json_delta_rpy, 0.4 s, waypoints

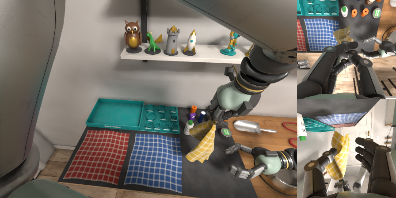R 420 -223 131, -20 94 -28, -98 -21 0, 43, tips 0 -32 145, 23 29 147, 0 29 147, -23 29 147. L 444 -111 329, 17 5 -99, 16 -99 -2, 0, tips 0 -5 140, 23 15 138, 0 -16 152, -23 15 139. Base. Camera 133 22 651, 69 23 -69, 31 -95 0

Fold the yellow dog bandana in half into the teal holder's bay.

{"right": {"position": {"x": 2.7, "y": 4.5, "z": -3.1}, "rotation": {"roll": -0.2, "pitch": 0.0, "yaw": 0.0}, "grip": 0.28, "thumb": {"thumb_x": 0.0, "thumb_y": 3.9, "thumb_z": -0.1}, "index": {"index_x": 0.0, "index_y": -4.1, "index_z": -0.5}, "middle": {"middle_x": 0.0, "middle_y": -4.1, "middle_z": -0.5}, "ring": {"ring_x": 0.0, "ring_y": -4.1, "ring_z": -0.5}}, "left": {"position": {"x": 0.8, "y": 0.1, "z": 1.0}, "rotation": {"roll": 1.9, "pitch": 0.5, "yaw": -11.7}, "thumb": {"thumb_x": 0.0, "thumb_y": -16.0, "thumb_z": -12.7}, "index": {"index_x": 0.0, "index_y": -0.3, "index_z": -0.1}, "middle": {"middle_x": 0.0, "middle_y": 33.8, "middle_z": -16.2}, "ring": {"ring_x": 0.0, "ring_y": 0.2, "ring_z": -0.5}}}
